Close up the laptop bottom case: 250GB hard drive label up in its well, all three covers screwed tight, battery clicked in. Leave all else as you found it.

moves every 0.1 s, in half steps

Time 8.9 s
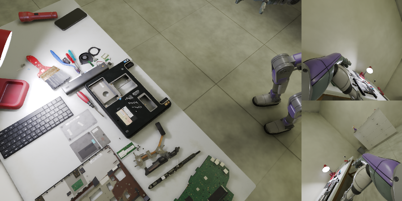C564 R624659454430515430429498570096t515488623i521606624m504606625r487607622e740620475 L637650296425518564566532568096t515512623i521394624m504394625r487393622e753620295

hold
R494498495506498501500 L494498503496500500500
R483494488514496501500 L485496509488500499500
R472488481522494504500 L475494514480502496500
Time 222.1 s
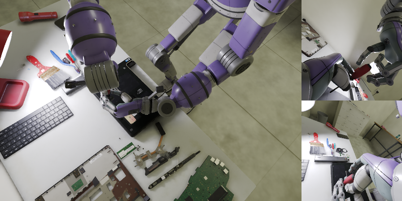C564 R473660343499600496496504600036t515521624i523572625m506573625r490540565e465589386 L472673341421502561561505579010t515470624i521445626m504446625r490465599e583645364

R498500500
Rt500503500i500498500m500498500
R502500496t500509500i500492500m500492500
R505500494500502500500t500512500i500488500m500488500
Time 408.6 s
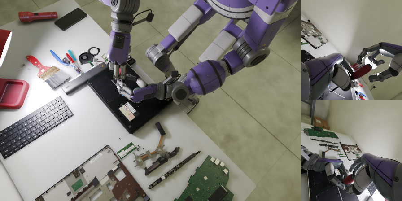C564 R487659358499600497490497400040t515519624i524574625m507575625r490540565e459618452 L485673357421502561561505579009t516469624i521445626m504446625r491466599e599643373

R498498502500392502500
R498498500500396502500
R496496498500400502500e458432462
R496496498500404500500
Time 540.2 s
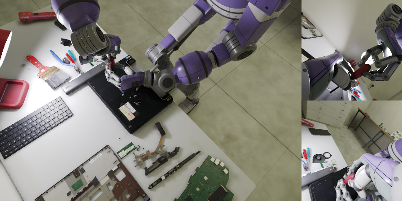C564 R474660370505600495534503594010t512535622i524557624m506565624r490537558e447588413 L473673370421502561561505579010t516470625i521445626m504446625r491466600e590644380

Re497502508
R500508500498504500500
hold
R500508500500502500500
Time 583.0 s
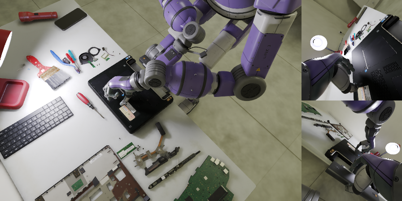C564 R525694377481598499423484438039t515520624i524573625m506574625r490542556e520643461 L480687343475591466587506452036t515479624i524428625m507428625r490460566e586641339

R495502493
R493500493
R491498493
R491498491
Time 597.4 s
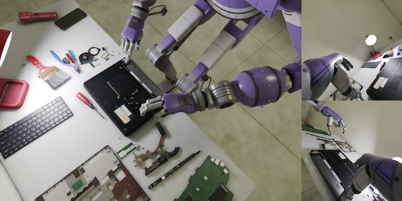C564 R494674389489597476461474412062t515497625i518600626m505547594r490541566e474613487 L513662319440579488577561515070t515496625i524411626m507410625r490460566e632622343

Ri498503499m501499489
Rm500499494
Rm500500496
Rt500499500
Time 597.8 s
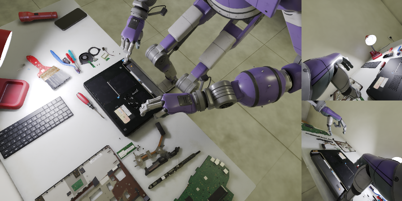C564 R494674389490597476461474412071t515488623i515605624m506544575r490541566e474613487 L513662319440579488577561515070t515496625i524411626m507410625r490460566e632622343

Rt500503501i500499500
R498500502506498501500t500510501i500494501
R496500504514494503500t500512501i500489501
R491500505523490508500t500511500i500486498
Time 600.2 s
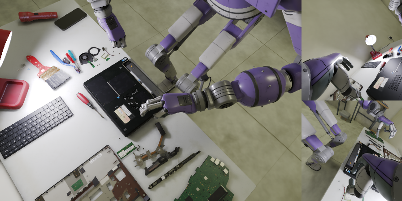C564 R477675404491598520562521424008t517530606i518564608m506544574r490541566e455594478 L513662319440579488577561515070t515496625i524411626m507410625r490460566e632622343

R484500517478472484500
R482502514479470488500
R483506512485468490500
R483510512489464493500
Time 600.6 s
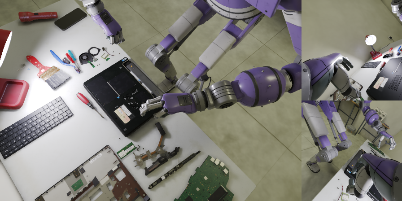C564 R473676407498600504580503440008t517530606i518564608m506544574r490541566e456591481 L513662319440579488577561515070t515496625i524411626m507410625r490460566e632622343

R483512512492460495500
R481512510496460498500
R481512508498462498500
R481512508500462498500
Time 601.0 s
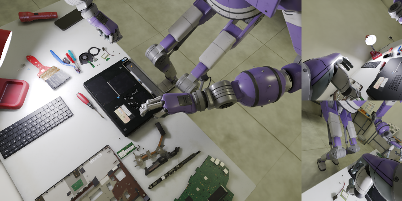C564 R470678409501600500594500465008t517530606i518564608m506544574r490541566e455594478 L513662319440579488577561515070t515496625i524411626m507410625r490460566e632622343

R481512508500460500500
R481514508500460502500
R483514508500462500500e489510471
R483514508500462500500
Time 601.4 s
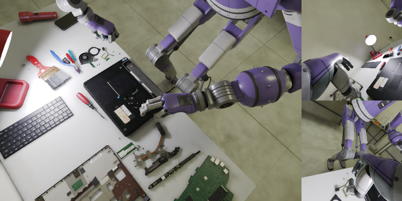C564 R466681411500600500600499490008t517530606i518564608m506544574r490541566e453598472 L513662319440579488577561515070t515496625i524411626m507410625r490460566e632622343

R483514508502462500500
R483516508502462500500
R483518506500462502500
R483522506500462502500
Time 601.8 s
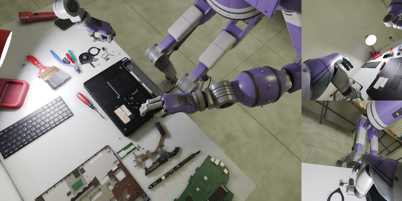C564 R462685412500600500598500522008t517530606i518564608m506544574r490541566e451601466 L513662319440579488577561515070t515496625i524411626m507410625r490460566e632622343

R485526507502462500500
R489536505502466500500
R496548504500472500500
R500542502500480500500
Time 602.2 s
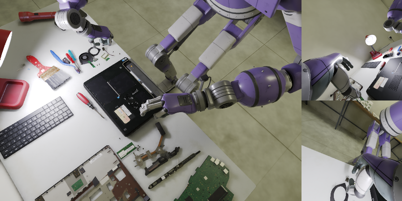C564 R460693413501600500590499544008t517530606i518564608m506544574r490541566e452605459 L513662319440579488577561515070t515496625i524411626m507410625r490460566e632622343

R500524502
R498508500500498502500
hold
hold
hold
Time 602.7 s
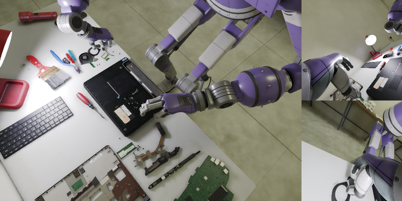C564 R460695413500600500589500546008t517530606i518564608m506544574r490541566e452607457 L513662319440579488577561515070t515496625i524411626m507410625r490460566e632622343

R500502500t500502499i500498499
R502508500t501506498i501494498m500500498r500500498
R502512498t500503499i500498499m500500499r500500499
R500512498t501506498i501495498m500500498r500500498
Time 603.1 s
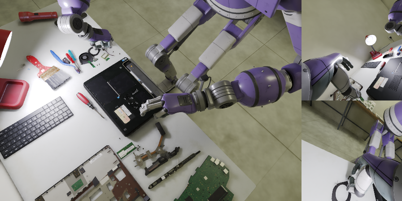C564 R460696413500600500589500546002t518534605i518560606m506544573r490541565e452608457 L513662319440579488577561515070t515496625i524411626m507410625r490460566e632622343

R500512500t500498501i500502501m500500501r500500501
R500512500
R500510500i499503502m500500502
R500510500
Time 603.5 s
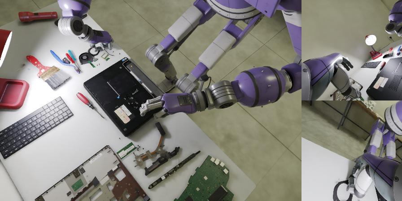C564 R460699413500600500589500546005t518533606i518562608m506544574r490541566e453609456 L513662319440579488577561515070t515496625i524411626m507410625r490460566e632622343

R500508500
R502506500
R500504500
R500504500
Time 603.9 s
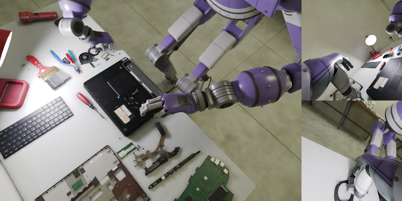C564 R460700413500600500589500546005t518533606i518562608m506543574r490541566e453610455 L513662319440579488577561515070t515496625i524411626m507410625r490460566e632622343

R500504500e497496494
R500500500t500499501e500500500
hold
hold
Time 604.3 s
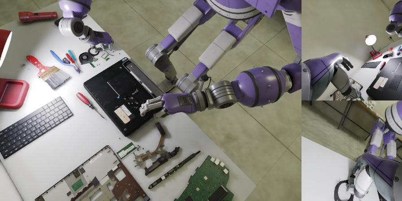C564 R460700413500600500589500546005t518532606i518562608m506543574r490541566e453610455 L513662319440579488577561515070t515496625i524411626m507410625r490460566e632622343

hold
Rt499499501
hold
R500500500500498500500t500504500i501495500
R502500498t500505500
R502500496500498500500i500495500
R502500498i500495500
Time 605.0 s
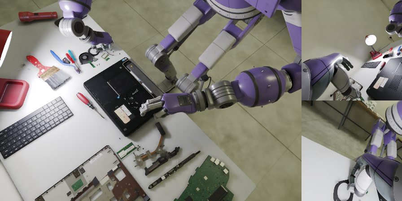C564 R461700413500600500588500547000t517536607i518558608m506543574r490541566e453610455 L513662319440579488577561515070t515496625i524411626m507410625r490460566e632622343

Rt500498499i500498499
Rt501501498i501497497m500500497r500500497
hold
Rt501504499i501497499m500500497r500500497
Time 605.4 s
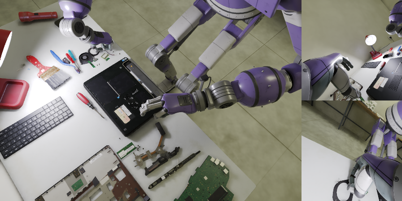C564 R461700413500600500588500547000t518535606i519556607m506544572r490541564e453610455 L513662319440579488577561515070t515496625i524411626m507410625r490460566e632622343

Rm500500497r500500497
Rt500503499m500500497
Ri500496498m500500497r500500497
Rt500504498m500500497r500500497
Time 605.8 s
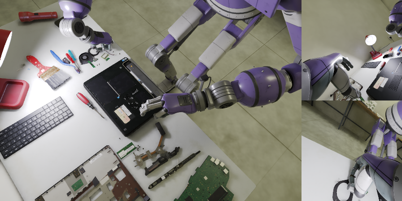C564 R461700413500600500588500547000t518535606i519556608m506544569r490541560e453610455 L513662319440579488577561515070t515496625i524411626m507410625r490460566e632622343

hold
Rm500500497r500501498
hold
hold
R500496500
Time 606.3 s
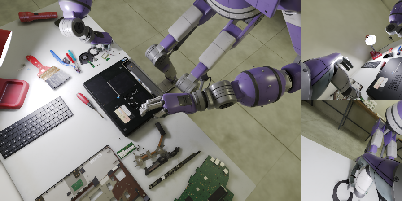C564 R461700413500600500588500547000t518536606i519556608m507544565r490542557e453610455 L513662319440579488577561515070t515496625i524411626m507410625r490460566e632622343

R500490500
R500484500
R500484500
R500484500
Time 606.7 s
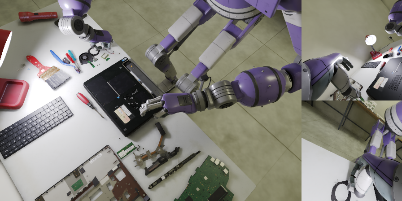C564 R461697413500600500588500547000t518536606i519556608m507544565r490542557e453608456 L513662319440579488577561515070t515496625i524411626m507410625r490460566e632622343

R500484500
R500486500
R500490500
hold
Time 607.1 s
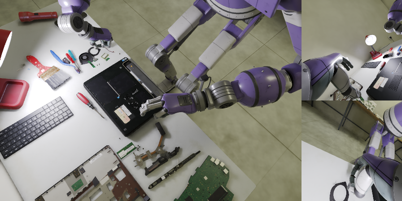C564 R461695413500600500588500547000t518536606i519556608m507544565r490542557e452607457 L513662319440579488577561515070t515496625i524411626m507410625r490460566e632622343

hold
hold
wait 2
R500498496500514500500
R503498490500532500500
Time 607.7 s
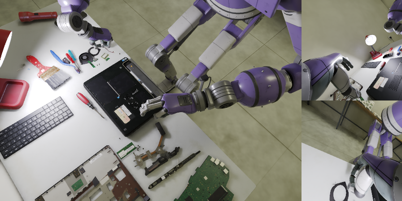C564 R461694412500600500591500541000t517536606i519556608m507544565r490542557e452607458 L513662319440579488577561515070t515496625i524411626m507410625r490460566e632622343

R505496486500550500500
R506494484500562500500
R506494482500568500500
R506494481500572500500e506488539
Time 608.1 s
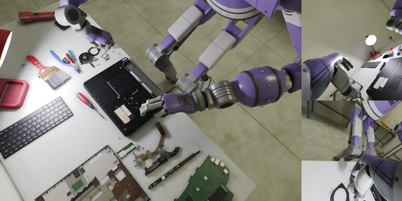C564 R462693409500600501600500497000t517536606i519556608m507544565r490542557e454606463 L513662319440579488577561515070t515496625i524411626m507410625r490460566e632622343

R508496481498574500500e508484541
R508496481498574500500
R508498481498574500500
R506500481498574500500
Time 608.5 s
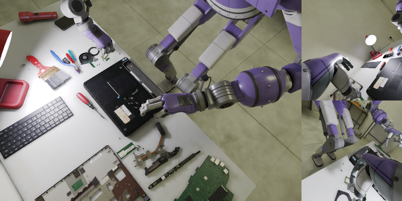C564 R463692405500600501584500445000t517536606i519556608m507544565r490542557e456604472 L513662319440579488577561515070t515496625i524411626m507410625r490460566e632622343

R506502482498574500500
R508502483500574500500
R510506483500572500500
R510508485500570502500
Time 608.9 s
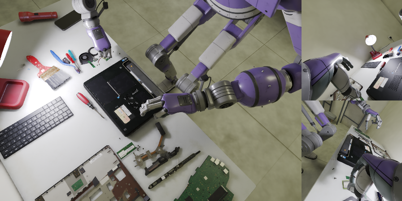C564 R465693401501600501549501413000t517536606i519556608m507544565r490542557e459601479 L513662319440579488577561515070t515496625i524411626m507410625r490460566e632622343

R510508483498566502500e522510524
R510506483498562500500e539532528
R512510481498564500500e559552530
R510514481498570502500e582570528
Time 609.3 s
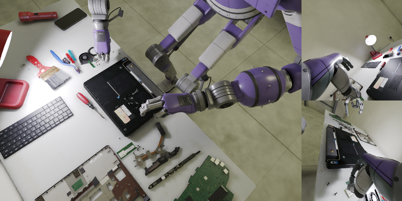C564 R467695397501600500498500400000t517536606i519556608m507544565r490542557e466607484 L513662319440579488577561515070t515496625i524411626m507410625r490460566e632622343

R508514483500570502500
R503514486500566502500
R501512490500552502500
R505512492502540502500t500503499i501496498m500501500r500501500
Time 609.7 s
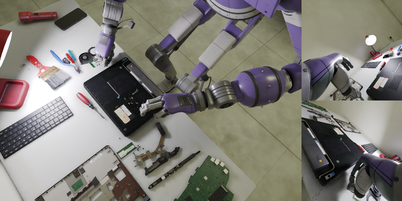C564 R468698394501600499456500410000t517536606i519556608m507544565r490542557e485622486 L513662319440579488577561515070t515496625i524411626m507410625r490460566e632622343

R503510494502528502500
R502506496502518502500
R502504500500510502500
R502502500
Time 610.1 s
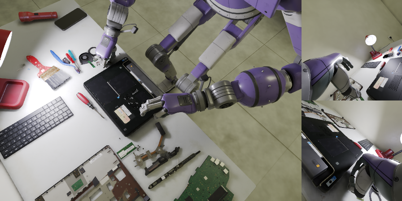C564 R468699394500600500446500416000t517536606i519556608m507545565r490543557e493627485 L513662319440579488577561515070t515496625i524411626m507410625r490460566e632622343

R500500500500500500500
hold
hold
hold
R500502500500508500500
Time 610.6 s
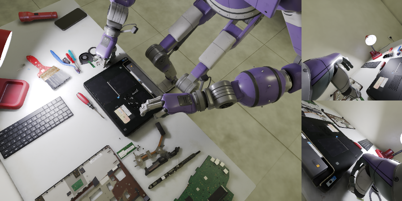C564 R468699394500600500446500416000t517536606i519556608m507545565r490543557e493627485 L513662319440579488577561515070t515496625i524411626m507410625r490460566e632622343

R500504502500518500500
R502506502500516500500
R500504500
R498504500
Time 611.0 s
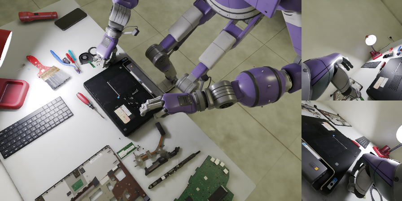C564 R468700394500600500439500421000t517536606i519556608m507545565r490543557e497629484 L513662319440579488577561515070t515496625i524411626m507410625r490460566e632622343

R500504500
R502504500
hold
R500504500
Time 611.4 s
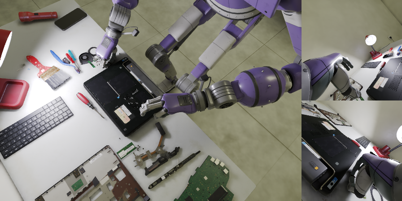C564 R468700394500600500439500421000t517536606i519556608m507545565r490543557e497629484 L513662319440579488577561515070t515496625i524411626m507410625r490460566e632622343

R500500500
hold
hold
hold
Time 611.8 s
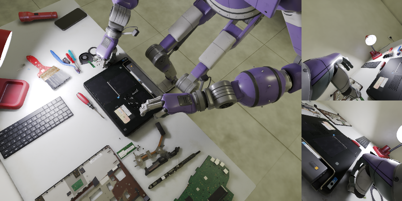C564 R468700394500600500439500421000t517535606i519556608m507545565r490543557e497629484 L513662319440579488577561515070t515496625i524411626m507410625r490460566e632622343

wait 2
Rt500502500i500498499
R500500500502500500500t500501500i500499500
Rt500499500i500501500
Rt500498500i500502500
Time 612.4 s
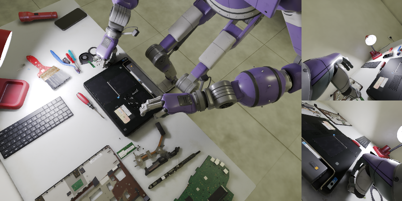C564 R468700394500600500439500421001t517535606i519556608m507545565r490543557e497629484 L513662319440579488577561515070t515496625i524411626m507410625r490460566e632622343

Rt500497500i500503500
R500498500t500497500i500503500
R500494500i500503500
R500490500i499504500m500499503r500499503
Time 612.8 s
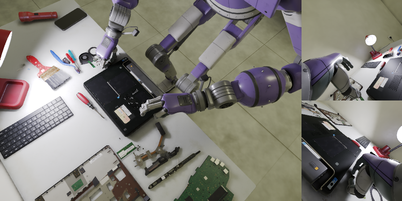C564 R468700394500600500439500421006t517531606i519560608m507545565r490543557e497629484 L513662319440579488577561515070t515496625i524411626m507410625r490460566e632622343

R500486500m500499505r500499505
R500482500m500500506r500498506
R500484500m500500506r500499505
R500488500t501500500
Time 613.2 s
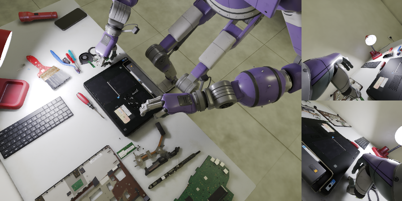C564 R468696394500600501439500421007t517531606i518563608m507544571r490541564e496628485 L513662319440579488577561515070t515496625i524411626m507410625r490460566e632622343

R500492500r500500502
R500496500m500500501
hold
Rm500500501
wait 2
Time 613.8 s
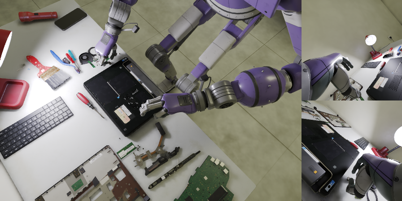C564 R468695394500600501439501421007t518531606i518563608m507543574r490541566e496628485 L513662319440579488577561515070t515496625i524411626m507410625r490460566e632622343

R503500506500510500500t500497500i500503499
R509500513500520500500
R514500520500528500500i500502500
R516502522500532500500
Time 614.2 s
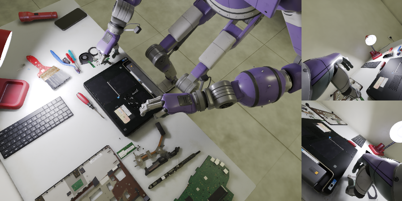C564 R470695396500600500432501427011t518529606i518565607m507543574r490541566e503630486 L513662319440579488577561515070t515496625i524411626m507410625r490460566e632622343

R516502524500536500500
R516502524500538502500
R517502526502538502500
R517502526502538500500e565508490
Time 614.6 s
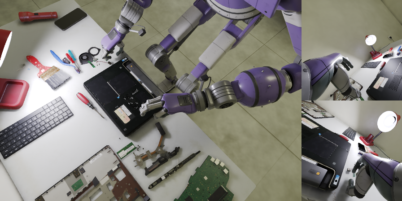C564 R473696401500600500415500448011t518528606i518566608m507543574r490541566e518632484 L513662319440579488577561515070t515496625i524411626m507410625r490460566e632622343

R517500526500536500500
R517500526500536500500
R516504524500536500500
R514508521502536500500
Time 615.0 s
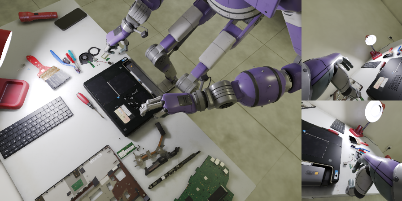C564 R477696406501600500404501472011t518528606i518566608m507543574r490541566e531633482 L513662319440579488577561515070t515496625i524411626m507410625r490460566e632622343

R513514515502532500500
R507518509500524500500
R502516502500514502500
R500510500
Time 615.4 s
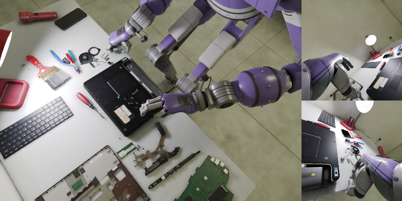C564 R479699409500600500400500494011t518528606i518566608m507543574r490541566e538634476 L513662319440579488577561515070t515496625i524411626m507410625r490460566e632622343

R500502498500502500500
hold
hold
hold
R500502500t500501500i500499500
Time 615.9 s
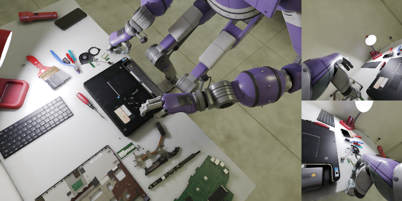C564 R479699409500600500400500495011t518528606i518566608m507543574r490541566e539634476 L513662319440579488577561515070t515496625i524411626m507410625r490460566e632622343

Rt500503499i500497499m500500499r500500499
R500504500t500502500i500498500m499500500r500500501
R500506500i500499500r500500501
Rt500503499i500497499m500500498r500500498
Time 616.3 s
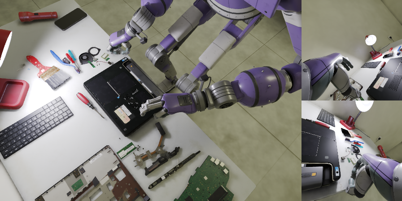C564 R479700409500600500400500495008t518530606i518564608m506543574r490540566e538634476 L513662319440579488577561515070t515496625i524411626m507410625r490460566e632622343

R500504500t500499500i500499500m500500501r500499500
R500504500t500501499i500497499m500500499r500500499
R500504500t500500501i500500501m500500502r500500501
R500500500t500501500i500499500m500501500
Rt500503499i500497499m500500497r500501498
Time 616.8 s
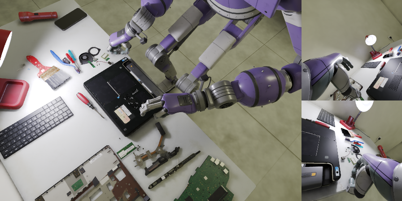C564 R479700409500600500400500495005t518532606i518562607m506543574r490540565e539635476 L513662319440579488577561515070t515496625i524411626m507410625r490460566e632622343

Rt500503499r500500497
Rt500503499i500498499m500500497r500500497
Ri500499500m500500497r500500497
Rt500501500m500500497r500500497
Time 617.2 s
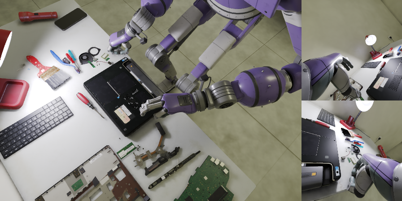C564 R479701409500600500400500495001t518535605i518559606m506543569r490541561e539635476 L513662319440579488577561515070t515496625i524411626m507410625r490460566e632622343

Rt499496502i499504502m500500505r500500504
R500502500
Rt500497501r500500505
hold
hold
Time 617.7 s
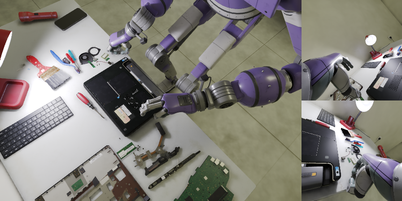C564 R479701409500600500400500495005t517532606i518561607m506543574r490540566e539635476 L513662319440579488577561515070t515496625i524411626m507410625r490460566e632622343

Rt500504500i500496501
hold
Rt500504500
Ri500495500
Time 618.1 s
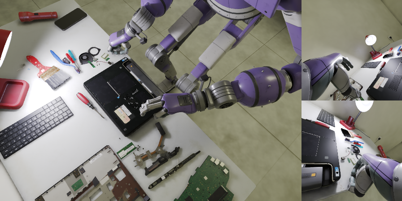C564 R478700409500600500400500495000t518536606i518558608m506543574r490540566e538635476 L513662319440579488577561515070t515496625i524411626m507410625r490460566e632622343

Rt500502500i501495500
hold
Rt500502500i500496500
Rt500502500i500497500
